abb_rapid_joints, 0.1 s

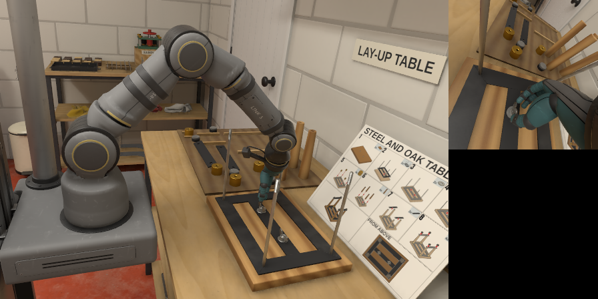R joints 3 36 6 98 25 40 -73, 491 67 74, -22 -20 -96, 51 81 -29, 22, tips 13 22 105, 20 57 105, 5 57 105. Torso joints 582. Base. Camera 90 -668 571, 32 86 -40, 95 -31 9
MoveAbsJ [3.0,36.4,5.6,97.7,24.9,40.4,-72.9], vmax, fine, tool0;
g_MoveTo 22.5;
Set_thumb [12.8,21.8,104.7];
Set_index [20.2,57.0,105.4];
Set_middle [5.0,56.7,104.7];
Set_torso [582.4];
Set_base [0.0,0.0,0.0];

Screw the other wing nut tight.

MoveAbsJ [6.9,44.1,12.7,85.4,13.7,58.6,-102.1], vmax, fine, tool0;
g_MoveTo 15.4;
Set_thumb [13.3,29.9,102.7];
Set_index [19.6,52.8,104.4];
Set_middle [5.0,54.2,104.3];
Set_base [0.1,-0.1,0.0];
